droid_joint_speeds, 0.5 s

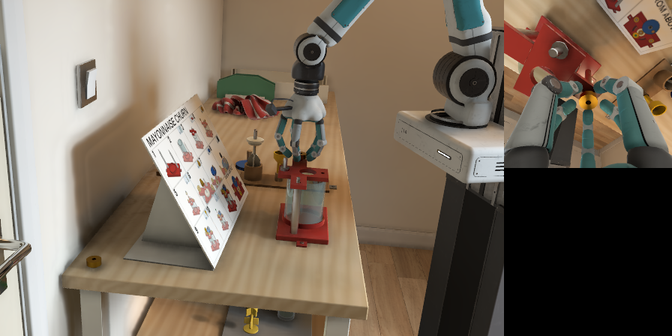R joints 12 9 133 0 38 113, 426 -74 1009, 0 0 -100, -57 -82 0, 40, tips 0 -27 146, 26 -8 146, 16 23 146, -16 22 146, -26 -9 146. Torso joints 746. Base. Camera 874 1173 1433, -24 -91 -34, -97 23 5

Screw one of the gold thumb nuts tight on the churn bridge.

[0.00, 0.00, 0.00, 0.00, 0.00, -1.98, 0.75, 0.000, 0.000, 0.000, 0.000, 0.000, 0.000, -0.001, 0.000, 0.002, 0.002, 0.000, 0.000, 0.002, 0.000, 0.002, 0.000, 0.000, 0.000, 0.000]
